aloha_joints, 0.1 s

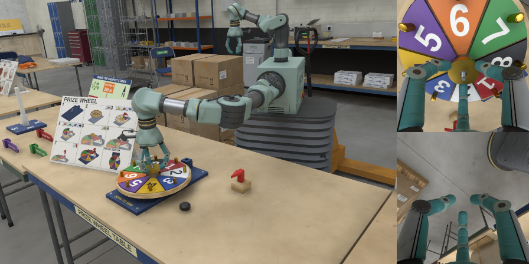R joints 159 61 -134 82 -124 148 53, 383 -487 1130, 0 0 -100, 15 99 0, 30, tips 0 -23 147, 20 12 147, -20 12 147. L joints 130 88 -121 80 -132 122 -89, 352 646 889, 0 -1 -100, 78 -63 1, 47, tips 0 32 146, 28 -15 146, -27 -15 146. Torso joints 245. Base. Camera -232 1548 1404, 38 -86 -35, -92 -38 -6
[2.267, 1.531, -2.111, 1.405, -2.300, 2.136, -1.553, 0.33, 0.000, 0.032, 0.146, 0.028, -0.015, 0.146, -0.027, -0.015, 0.146, 2.775, 1.059, -2.345, 1.434, -2.165, 2.592, 0.920, 0.21, 0.000, -0.023, 0.147, 0.020, 0.012, 0.147, -0.020, 0.012, 0.147, 0.245, 0.000, 0.000, 0.000]

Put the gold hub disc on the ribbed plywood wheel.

[2.262, 1.532, -2.111, 1.405, -2.295, 2.129, -1.548, 0.23, 0.000, 0.027, 0.145, 0.022, -0.011, 0.144, -0.022, -0.011, 0.144, 2.774, 1.059, -2.345, 1.434, -2.165, 2.591, 0.920, 0.21, 0.000, -0.023, 0.147, 0.020, 0.011, 0.147, -0.020, 0.011, 0.147, 0.245, 0.000, 0.000, 0.000]
